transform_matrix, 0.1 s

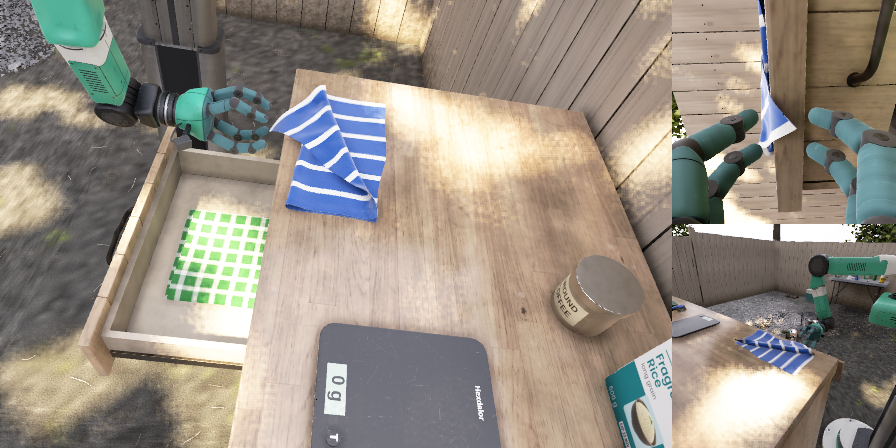R 373 279 281, 0 100 -3, 0 -3 -100, 44, tips 18 -30 147, 18 30 146, -18 29 147, -18 -29 147. Camera 1038 372 863, -62 8 -78, -5 99 14
matrix: 1.000 -0.002 0.000 0.373 0.000 -0.032 0.999 0.279 -0.002 -0.999 -0.032 0.281; gripper: 0.044; thumb: 0.018 -0.030 0.147; index: 0.018 0.030 0.146; middle: -0.018 0.029 0.147; ring: -0.018 -0.029 0.147

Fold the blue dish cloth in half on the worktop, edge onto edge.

matrix: 1.000 -0.001 0.002 0.373 -0.002 -0.032 0.999 0.300 -0.001 -0.999 -0.032 0.281; index: 0.018 0.030 0.147; middle: -0.018 0.030 0.147; ring: -0.018 -0.030 0.147
